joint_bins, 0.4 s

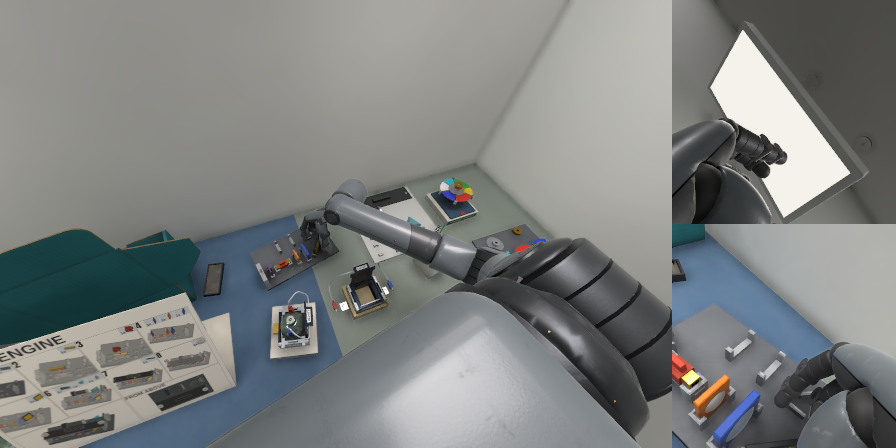R joints 7 38 -27 102 47 -61 19, 505 -188 911, -29 25 -93, 93 29 -21, 38, tips 17 9 124, 27 83 125, 6 44 75, -13 40 66. L joints 26 32 40 135 -141 19 -77, 368 298 1714, 26 -60 76, -39 -78 -48, 96, tips 17 13 122, 29 -106 123, 6 -107 125, -18 -107 121. Torso joints 830. Base. Head -30 54. Camera 114 -37 1575, 51 -29 -81, -50 -87 0

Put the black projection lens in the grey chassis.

122 140 141 155 126 116 139 101 128 128 128 128 128 128 128 128 128 128 128 128 128 128 128 128 128 128 128 255 128 128 128 128 128 128 128 128 128 128 128 128 128 128 128 128 128 128
